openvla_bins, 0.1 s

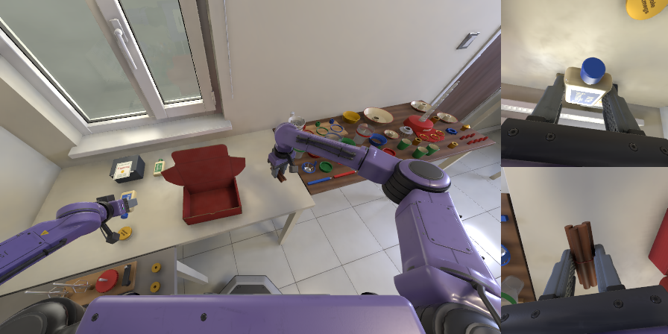R 119 24 716, 0 62 79, -88 37 -29, 29. L -474 141 633, -17 3 98, -96 22 -17, 52. Base. Head 0 52. Camera 723, 0 -62 -78

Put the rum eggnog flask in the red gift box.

128 128 128 128 128 128 61 128 128 128 128 128 128 112 129 128 128 128 128
